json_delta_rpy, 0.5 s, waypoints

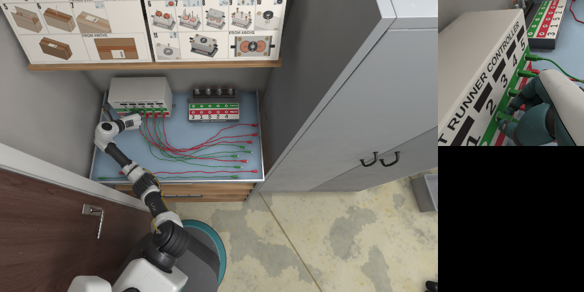R 586 -535 995, 53 -51 -67, -76 -65 -11, 0, tips 17 37 124, 16 58 126, 7 45 62, -10 43 56, -22 42 51. Base. Camera -114 -293 2094, 20 -28 -94, -83 -56 -1

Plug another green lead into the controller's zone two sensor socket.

{"arm": {"position": {"x": -15.4, "y": 19.7, "z": 24.0}, "rotation": {"roll": -0.2, "pitch": 0.1, "yaw": 5.5}, "grip": 0.12, "thumb": {"thumb_x": -1.2, "thumb_y": -7.1, "thumb_z": -0.8}, "index": {"index_x": -1.1, "index_y": 8.0, "index_z": -0.8}, "middle": {"middle_x": 0.0, "middle_y": 0.0, "middle_z": 6.4}, "ring": {"ring_x": 0.0, "ring_y": -1.3, "ring_z": 4.4}, "little": {"little_x": -0.1, "little_y": -2.2, "little_z": 4.2}}, "base": {"forward": 0.3, "left": -0.3, "turn_left": 0.0}}
